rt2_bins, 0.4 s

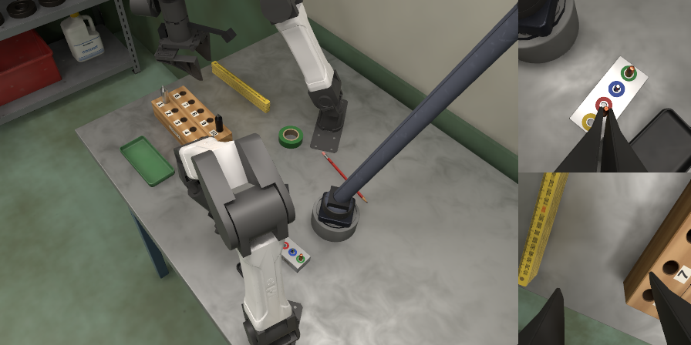R 398 -297 117, -6 -3 -100, -6 100 -3, 75. L 105 97 62, -59 -7 -81, 2 100 -10, 5. Camera 22 531 833, 17 -59 -79, -96 -27 0

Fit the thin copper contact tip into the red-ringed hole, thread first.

0 128 128 128 128 128 128 0 126 128 125 130 134 127 255
